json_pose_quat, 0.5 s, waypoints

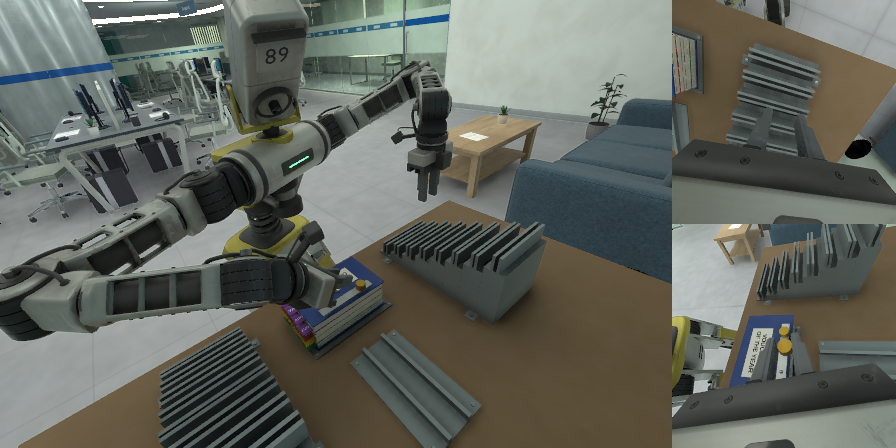R 338 -192 162, 11 80 -59, 99 -13 1, 21. L 387 146 182, -1 0 -100, 29 96 0, 32. Base. Camera 594 -519 544, -51 67 -54, 83 54 -11
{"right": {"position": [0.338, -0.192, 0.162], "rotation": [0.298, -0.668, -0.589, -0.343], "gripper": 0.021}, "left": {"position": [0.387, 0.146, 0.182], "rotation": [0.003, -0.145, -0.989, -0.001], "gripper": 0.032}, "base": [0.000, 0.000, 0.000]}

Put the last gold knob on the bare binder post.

{"right": {"position": [0.339, -0.191, 0.162], "rotation": [0.298, -0.668, -0.589, -0.342], "gripper": 0.000}, "left": {"position": [0.388, 0.147, 0.182]}, "base": [0.000, 0.000, -0.130]}
